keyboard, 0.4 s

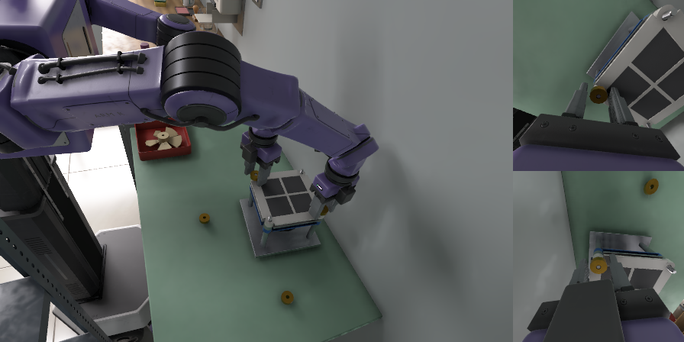R 233 548 422, 0 100 0, -86 0 -51, 40. L 67 548 518, 0 100 0, 66 0 -75, 40. Base. Camera 696, 9 71 69, 99 -13 0

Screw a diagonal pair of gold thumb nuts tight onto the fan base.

R> a21 r31 w3 q16 L> a6 r34 w28
